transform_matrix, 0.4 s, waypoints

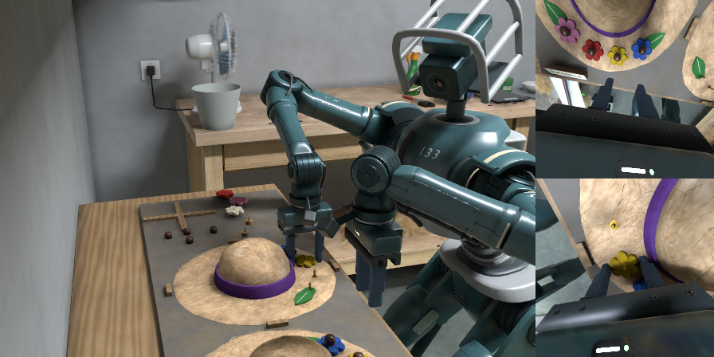R 361 -20 28, 0 0 -100, 100 -1 0, 52. L 374 321 140, 0 -1 -100, -3 -100 1, 40. Base. Camera 756 1083 639, -26 -90 -34, -96 28 -2
right matrix: 0.014 1.000 -0.001 0.361 1.000 -0.014 -0.002 -0.020 -0.002 -0.001 -1.000 0.028; gripper: 0.052
left matrix: 1.000 -0.030 0.004 0.374 -0.030 -1.000 -0.009 0.321 0.005 0.009 -1.000 0.140; gripper: 0.040
base: 0.000 0.000 0.000

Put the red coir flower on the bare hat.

right matrix: 0.014 1.000 -0.002 0.364 1.000 -0.014 -0.002 -0.039 -0.002 -0.002 -1.000 0.067
left matrix: 1.000 -0.030 0.005 0.374 -0.030 -1.000 -0.009 0.321 0.005 0.009 -1.000 0.140
